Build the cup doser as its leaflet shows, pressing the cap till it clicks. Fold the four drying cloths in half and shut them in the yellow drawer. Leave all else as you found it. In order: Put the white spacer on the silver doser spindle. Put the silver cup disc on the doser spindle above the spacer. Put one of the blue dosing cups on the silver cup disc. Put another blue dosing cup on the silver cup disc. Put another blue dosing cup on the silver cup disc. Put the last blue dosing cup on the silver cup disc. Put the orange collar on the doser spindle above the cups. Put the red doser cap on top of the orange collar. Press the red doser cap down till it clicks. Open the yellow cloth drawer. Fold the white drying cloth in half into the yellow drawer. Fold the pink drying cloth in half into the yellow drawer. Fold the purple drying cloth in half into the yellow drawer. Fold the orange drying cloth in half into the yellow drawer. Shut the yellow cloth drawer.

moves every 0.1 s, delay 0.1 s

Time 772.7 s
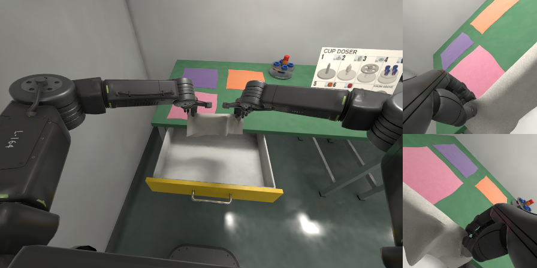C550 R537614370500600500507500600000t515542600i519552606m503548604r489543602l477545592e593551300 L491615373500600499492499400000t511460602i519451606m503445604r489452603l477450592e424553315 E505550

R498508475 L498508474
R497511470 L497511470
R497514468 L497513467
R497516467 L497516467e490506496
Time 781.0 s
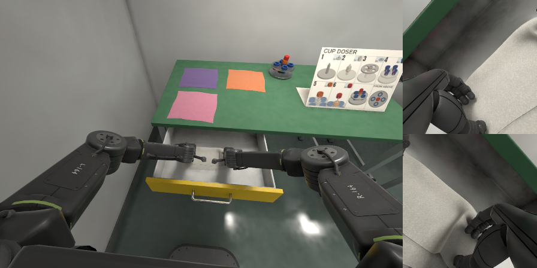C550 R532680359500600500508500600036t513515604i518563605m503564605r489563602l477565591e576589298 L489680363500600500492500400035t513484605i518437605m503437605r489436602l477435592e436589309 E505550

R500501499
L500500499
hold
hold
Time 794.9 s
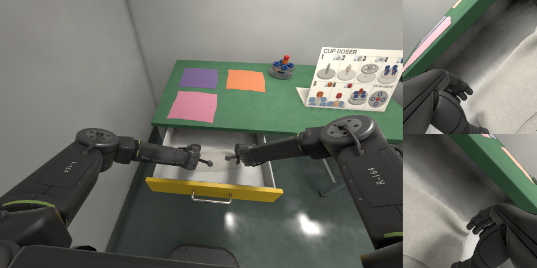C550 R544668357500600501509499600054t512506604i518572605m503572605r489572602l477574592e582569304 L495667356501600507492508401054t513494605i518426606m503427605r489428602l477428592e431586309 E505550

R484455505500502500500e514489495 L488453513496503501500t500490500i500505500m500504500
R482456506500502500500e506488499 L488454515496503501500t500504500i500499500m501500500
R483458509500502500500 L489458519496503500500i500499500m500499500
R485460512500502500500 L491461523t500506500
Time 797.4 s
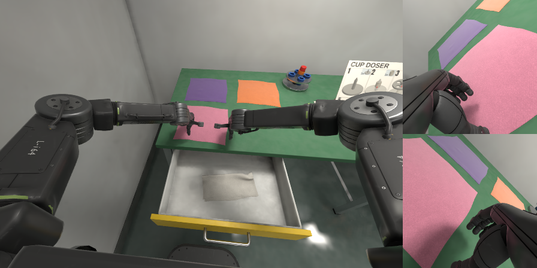C550 R533638370500600500513500599053t512507604i518572605m503572605r489572602l477574592e583556303 L487638376500600501487501401052t513493605i518428606m503428605r489427602l477426592e426564311 E505550

L500499498 B540518500
B534516500
B526512500
B517508500
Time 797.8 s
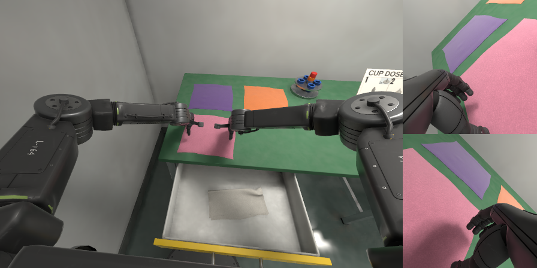C550 R533638369500600500513500599053t512507604i518572605m503572605r489572602l477574592e583556303 L487639375501600500487500401052t513493605i518428606m503428605r489427602l477426592e425564311 E505550

B508503500
hold
hold
hold
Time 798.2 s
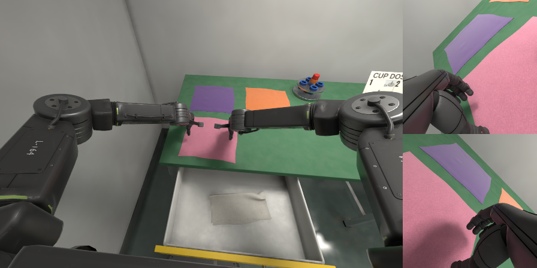C550 R533638370500600500513499599053t512507604i518572605m503572605r489572602l477574592e582556305 L487638376501600501487501401052t513493605i518428606m503428605r489427602l477426592e425564314 E505550

hold
hold
hold
hold
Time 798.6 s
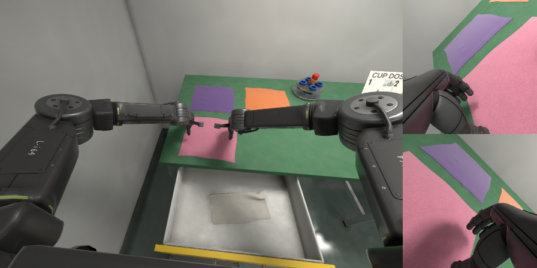C550 R533638370500600500513500599053t512507604i518572605m503572605r489572602l477574592e582556305 L487639376500600500487500401052t513493605i518428606m503428605r489427602l477426592e425564314 E505550

hold
hold
R500499499
hold
hold
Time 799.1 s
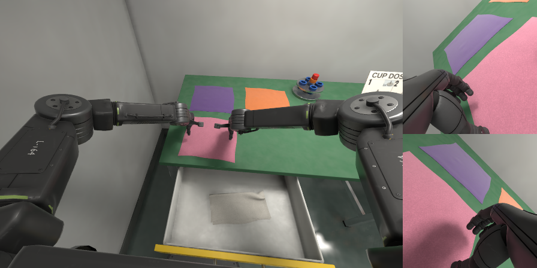C550 R533638370500600500513500599053t512507604i518572605m503572605r489572602l477574592e582556305 L487638376500600501487501401052t513493605i518428606m503428605r489427602l477426592e425564314 E505550

R501503498 L500503498
R501508497 L501507498
R502513497 L501512498
R502516496 L502515499
R502516496 L502515499
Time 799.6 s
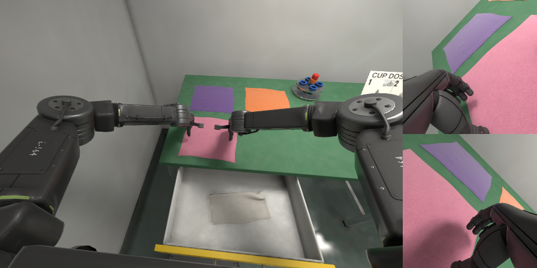C550 R534640370500600500513500599053t512507604i518572605m503572605r489572602l477574592e582557305 L487640376500600501487501401052t513493605i518428606m503428605r489427602l477426592e425565314 E505550

R501514496 L501514498
R501509497 L501508498499501500500
L500504498
hold
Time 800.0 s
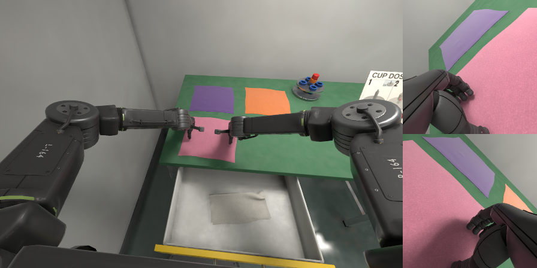C550 R534645369500600500513500599053t512507604i518572605m503572605r489572602l477574592e581560305 L487645376500600500487500401052t513493605i518428606m503428605r489427602l477426592e427568314 E505550

R500500499
hold
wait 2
R500501499 L500500499
L500501499
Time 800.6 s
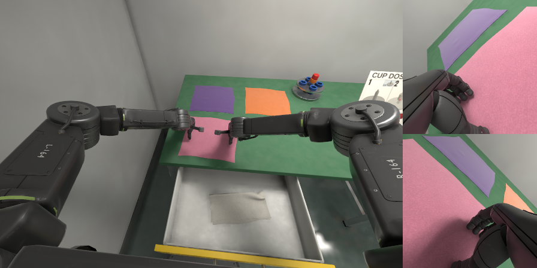C550 R534646369500600500513500599053t512507604i518572605m503572605r489572602l477574592e581561305 L487646376500600499486499401052t513493605i518428606m503428605r489427602l477426592e427569314 E505550

R500502499 L500502499
R500502499 L500503499
R500503499
R500503499 L500503498
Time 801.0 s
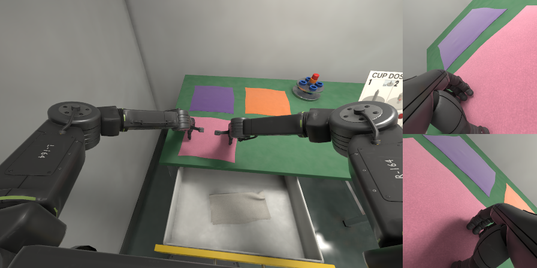C550 R534646369500600500513500599053t512507604i518572605m503572605r489572602l477574592e581561305 L487646376500600500486500401052t513493605i518428606m503428605r489427602l477426592e427569314 E505550

hold
L500502499
Rm500499501
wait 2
R500502498t500506500i500494500m500495500r500495500l500496500 Lt500495500i500505500m500505501r500505500l500504500
Rt500512500i500488500m500489500r500489500l500490500 Lt500490500i500510500m500511501r500511500l500510500
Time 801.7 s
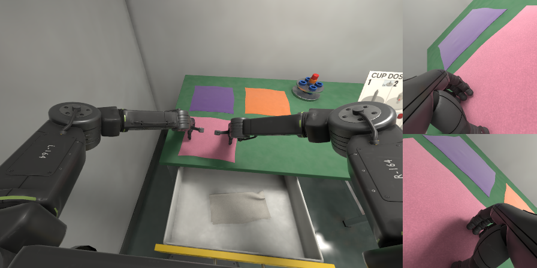C550 R534646370500600501513499599053t512506604i518572605m503572605r489572602l477574592e581562306 L487647376500600500486500401052t513493605i518428606m503428605r489427602l477426592e427570314 E505550

Ri500488500m500488500r500488500l500490499 Lt500489500i500511500m500512501r500512500l500510499
Rt501512500i500488500m500501500r500488500l500491499 L500502498t500489500i500512500m501500500r500512500l499509499
Rt501499500i500495500r500494500l500496500 Lt500491500i500506500m500499499r500506500l499504500
R501502499t501500500m500501500l500497500 Lt500496500i500506500r500505500l500505500
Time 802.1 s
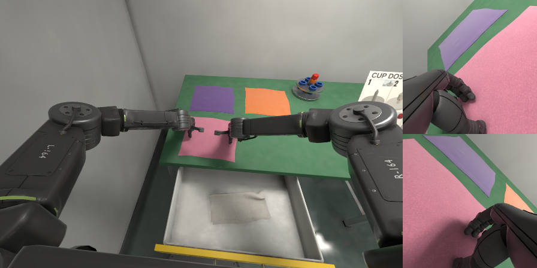C550 R534646369500600501513499599038t512512605i518559605m503567605r489559603l477562592e581561306 L487646377500600500486501401035t513482605i518440606m503430606r489440603l477438592e427569314 E505550

Rt501508499i500497499m500494500l500498500 L500501499i500502500r500500499l500502500
Rt502517497i500493498m500491499l500498500 Lt501491498i500506499m500504500
Rt502524495i500489497m500490499r500499500l500498500 L500502499t501482495i500510497m500507499
Rt502520494i500490497m501489498r500497500l500497500 Lt502478492i500514496m500508499
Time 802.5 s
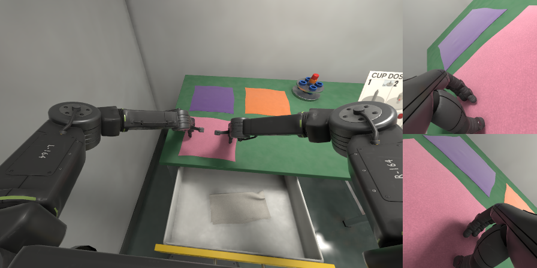C550 R534646369500600501513499599030t513518604i518554604m503567605r489557603l477559592e581561306 L487646376500600500486500401029t513478605i518444606m503429605r489444602l477441592e427569314 E505550

Rt501514496i499492498m501489499r500496500l500496500 Lm500508499r500501501l500501500
Ri499494499m500491499r500495500l500495500 Lm501508499r500502501l500502500
Rt500507498m500491499r500495500l500496500 Lt499509504i500497501m500501500r500501500
R500499499500500500500t501509497i500493498m500491498r500495499l500496500 L500499499500500500500t500502502i499502500m500502501r500501500
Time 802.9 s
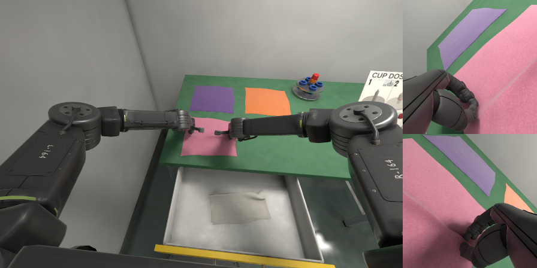C550 R534646369500600501513499599008t514533601i517546603m504560605r489553603l477554592e581561305 L487647376500600500486500401004t514460599i518453603m503434604r489444602l477442592e427569314 E505550

Rt501509497i500491498m500494499r500496499l500496500 Lt501492497i499506498m500504500r500501500l500501500
Rt501510496i500490497r500496500l500496500 Lt502487495i499508498m500505500l500501500
Rt501511496i500489497m500497500r500497500l500496500 Lm500505499r500502500l500502500
Rt501512496i499489496m500497500r500497500 Li500508497m500504499r500502500l500502500
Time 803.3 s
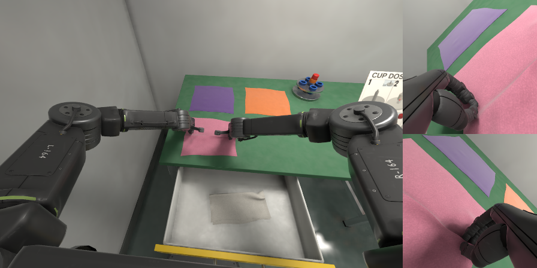C550 R534646369500600501513499599002t514534601i517546604m503551603r489548602l476550592e581561306 L487646376500600500486500401004t513462600i517454603m503435605r489445602l477443592e427569314 E505550

Rt500509497i499490497r500497500l501497500 Lt499516505i501492501m500509501r500499500l500499500
Rt500505499i499491498m500499501r500497500l501497500 Lr500499500
Rt500502500i500493498m500500501r500497500 Li500493501m500505501
Rt500500501l500498500 Lt500506501m500504500
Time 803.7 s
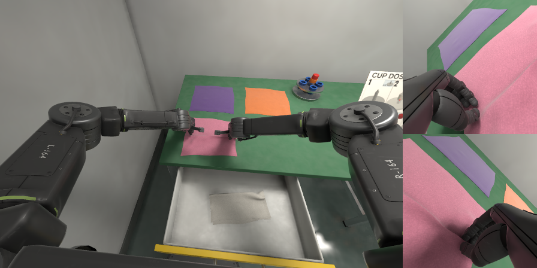C550 R534646369500600501513499599001t514533602i517545606m503549604r489544602l477545592e581561306 L487646376500600500486500401011t513470604i518448605m503443605r489445602l477444592e427569314 E505550

Rt499500501i500495499r500498500l500498500
Rt500499500
Rr500498500 Lm500503499
Rt500500501l500499500
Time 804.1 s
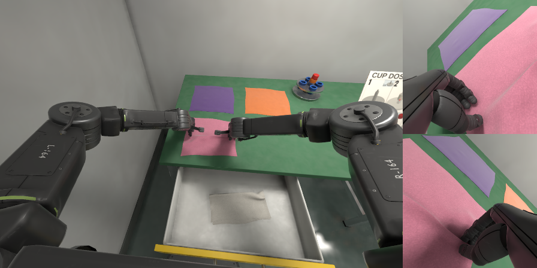C550 R534646369500600501513499599002t513531604i518543606m503549604r489541602l477543592e581561305 L487646376500600500486500401017t512475605i518446605m503445606r489445602l477443592e427569314 E505550

hold
Rt500503500i500497499 Lt500504500i500497500m500499500r500497500l500498500
Rt501511496i499493497m500497499r500499500l500498500 L500497499t500511500i500492500m500492500r500491500l500492500
R500499499t502519492i499489495m500494498 L500495499t500518499i500487500m501484500r500487500l500488500
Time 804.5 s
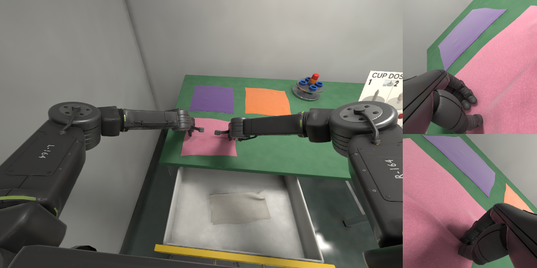C550 R534646369500600501513499599003t513530605i518542605m503549604r489540602l477542592e581561305 L487646376500600500486500401016t512475604i518445605m503446605r489445602l477443592e427569314 E505550

Rt503522490i498487494m500494498 Lt501524498i500484500m501479499r500485500l500484500
Rt502521491 Lt500518500i500483500m500482500r500485500l500485498
Rm500495499r501499500 Lt500509500i500489500r500489500
Lt500501501m499496501
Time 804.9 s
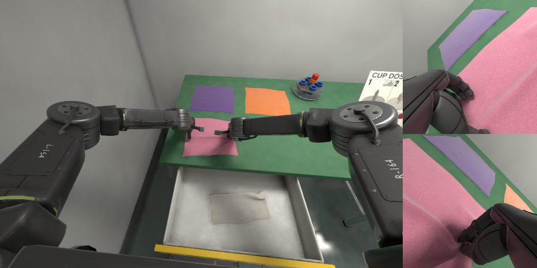C550 R534646369500600501513499599000t512534603i521541605m503546604r489539602l477540592e581561305 L487645376500600500486500401060t513499604i518427606m504425605r489427603l476424591e427569314 E505550

Rt504519492i495487494 Ll500497499
Lt500499500
Rm501494498
Rt505520491i497486493
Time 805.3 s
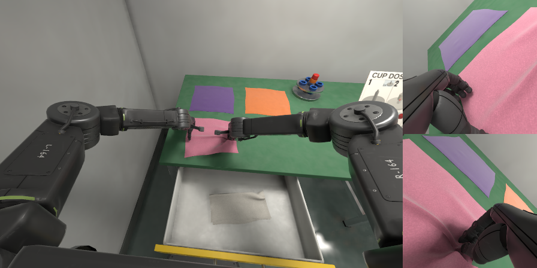C550 R534646369500600501513499599000t510534603i519541605m503546605r490539602l477540592e581561305 L487645376500600500486500401066t513500605i518422605m503421606r489421603l477421590e427569314 E505550

hold
hold
Ri498485493
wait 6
R500497498 L501499497
R500493498 L502498496
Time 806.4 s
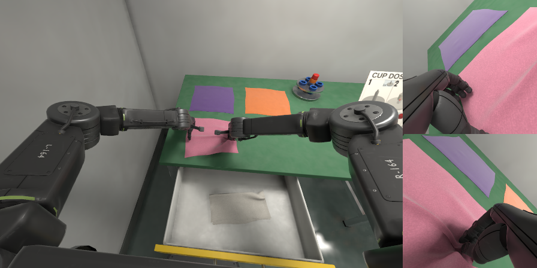C550 R534646369500600501513499599000t510534603i519541605m503546605r490538602l477540592e581561305 L487645376500600500486500401065t513500604i518422605m503421606r489421603l477420590e427569314 E505550

R500488499 L503498494
R500485499 L503497493
R500485499 L503497493
R500487499499500501500 L503498494
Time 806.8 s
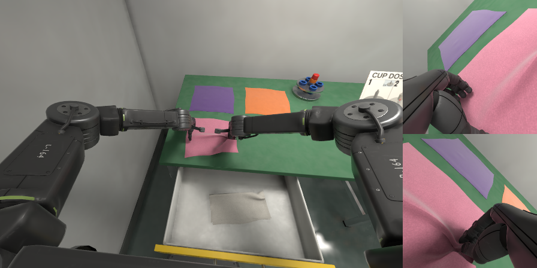C550 R534643369500600501513499599000t510534603i519541605m503546605r490539602l477540592e582559305 L488645375500600500487500401065t513500604i518422605m503421606r489421603l477420590e427569314 E505550

R500491499 L502498496501499501500
hold
L501499498
L500500498500500500500
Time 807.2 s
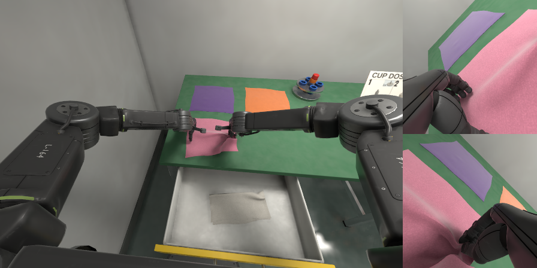C550 R534640369499600500513500599000t510534603i519541605m503546605r490539602l477540592e583557305 L489644374500600501487500401065t513500604i518422605m503421606r489421603l477420590e427569314 E505550

hold
L500499499
L501499499t500506500i500494500m500495500r500494500l500496498
L502499499500501499500t500511499i500489499m500489500r500489500l500493496
L502499498501501499500
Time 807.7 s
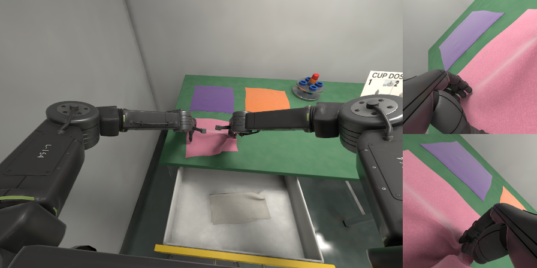C550 R534640369499600500513500599000t510534603i519541605m503546605r490539602l477540592e583557305 L489644374500600500487500401069t513501604i518420606m503420606r489420603l477420590e427569314 E505550

Ll499494497
hold
hold
hold
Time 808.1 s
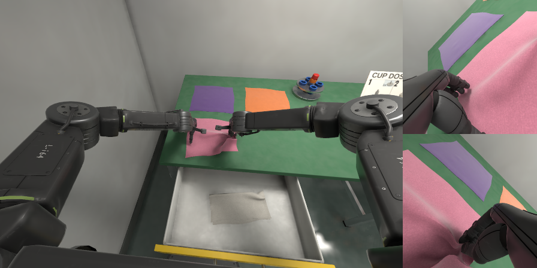C550 R534640369499600500513500599000t510534603i519541605m503546605r490539602l477540592e583557305 L490644373501600501486501401080t513510603i518411604m503410606r489411603l477413586e427569314 E505550

L500500499
hold
hold
L500499499
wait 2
L500501499
L500505499
L500508499500499501500
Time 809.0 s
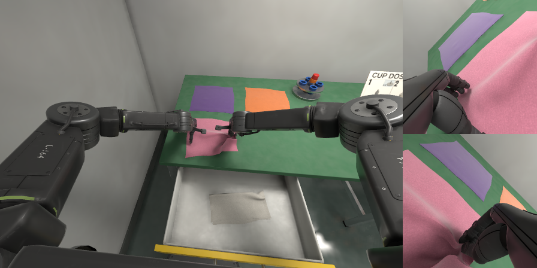C550 R534640369499600500513500599000t510534603i519541605m503546605r490539602l477540592e583557305 L490645373501600501486501401080t513511603i518411604m503410606r489411603l476412586e427569314 E505550

L500507499
L500505499
L500504499
hold
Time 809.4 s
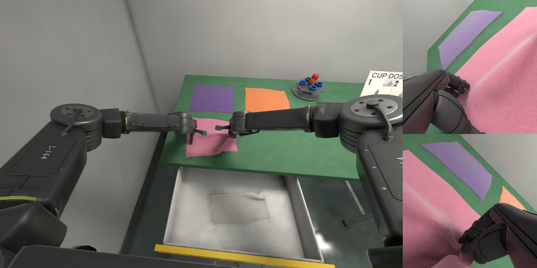C550 R534640369499600500513500599000t510534603i519541605m503546605r490539602l477540592e583557305 L490647374500600502487502401080t513511603i518411604m503410605r489411603l476412586e428570314 E505550

Lm501500500
L500503499
hold
L500502498
Lt500499500
hold
Lt500498501
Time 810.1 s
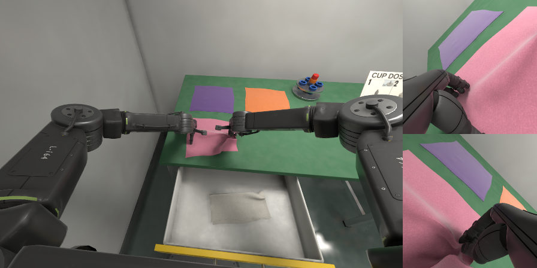C550 R534640369499600500513500599000t510534603i519541605m503546605r490538602l477540592e583557305 L490647374500600502487502401080t513511603i518411604m503411605r489411603l476412586e428571314 E505550

Lt500498501
hold
hold
hold
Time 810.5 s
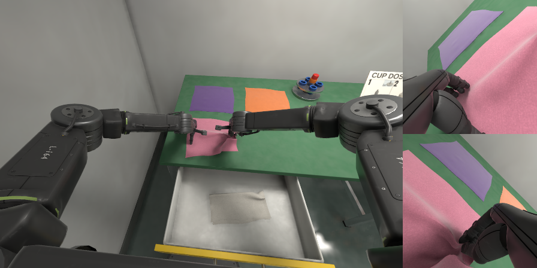C550 R534640369499600500513500599000t510534603i519541605m503546605r490538602l477540592e583557305 L490647374500600502487502401080t513511603i518411604m503410605r489411603l476412586e428571314 E505550

Lt500494501i500505501m500506500r500505499l500504502
Lt500489501i500511501m500512500r500511499l500508504
Lt500488501i500513500m500513500r500511500l500508504
Lt500485501i500512500m500514501r500512500l500506503
Lt500497501i500512500m500513501r500512500l501507502
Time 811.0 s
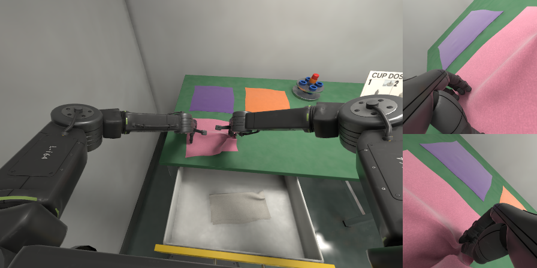C550 R534640369499600500513500599000t510534603i519541605m503546605r490538602l477540592e583557305 L490647374500600502487501401073t512505604i518421605m503416605r489421602l476419589e428571314 E505550

Li500513500m500513500r500512500l501511502
Lt500501500i500512500m500499500r500512500l500511501
Lt501492501i500502500m500501500r501500500l500503500
Lt501472499i500509498m500506499r500497500l500500499
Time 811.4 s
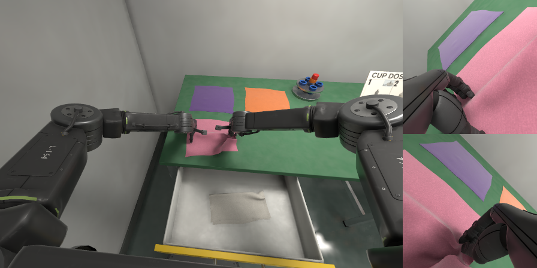C550 R534640369499600500513500599000t510534603i519541605m503546605r490538602l477540592e583557305 L490647374500600502487502401061t512503604i518435605m503424605r489436602l477431592e428570314 E505550

Lt503456493i499519495m500511499l500499500
Lt504451489i499521495m500513499r500499500l500501500
L499503501t505456484i500518494m500514498r500505500l500506500
Lt503476487i500517495m500518497r500511500l500511500
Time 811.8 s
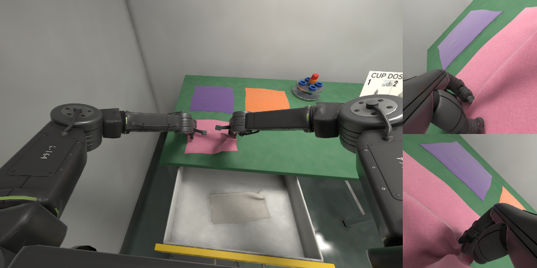C550 R534640370499600500513500599000t510534603i519541605m503546605r490538602l477540592e583557306 L490646374500600501487501401027t513480604i517448602m503431604r489433602l477431592e428571315 E505550

Li499518494r500515500l500514500
L500501497t503483491i500518495r500513500l500512500
Lt503486493i500516495m500505500r500511500l500510500
L500502498t501493497i500513497m500502501r500507500l500507500
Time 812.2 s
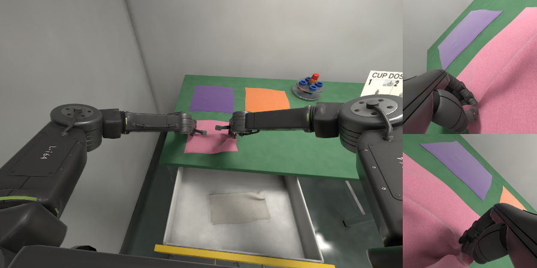C550 R534640369499600500513500599000t510534603i519541605m503546605r490538602l477540592e583557305 L489647374500600501487501401001t513464601i517453604m503448602r489448602l477446592e428571314 E505550

Lt502497499i503510498m500501502r500506500l500506500
Lt502499500i503508499l500504500
Lt501500500r500504499l500503500
Lt500500501i500505499l500503500
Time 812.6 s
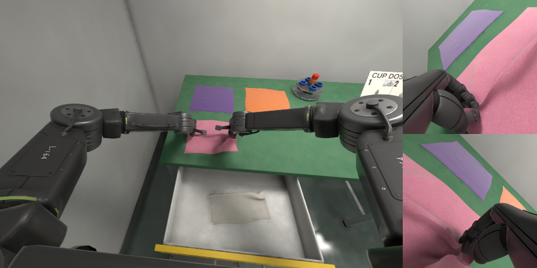C550 R534640369499600500513500599000t510534603i519541605m503546605r490538602l477540592e583557305 L489647374500600502487502401002t513468602i517456605m503450604r489456603l477454592e428570314 E505550

Lt500500501m500500501r500502500
Lt500500501
Li500503499r500502500l500501500
Lt500501500m500501500l500501500
hold
